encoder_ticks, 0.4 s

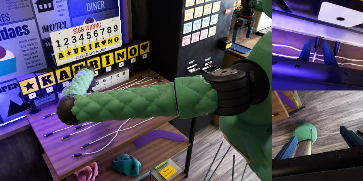R joints 83 82 -70 135 -81 100 -126, 507 -402 366, 0 0 -100, 0 -100 0, 110. L joints 70 52 -86 82 62 -57 42, 942 434 45, 42 3 -91, 7 -100 0, 30. Torso joints 717. Base. Camera -305 800 928, 71 -42 -57, -53 -85 -2
2993,2986,1254,3589,1122,3184,610,110,2843,2637,1069,2978,2753,1405,2526,30,717,0,0,2048

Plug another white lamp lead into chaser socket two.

2993,2986,1254,3590,1122,3184,610,110,2852,2681,1081,3060,2728,1352,2609,30,717,0,0,2048
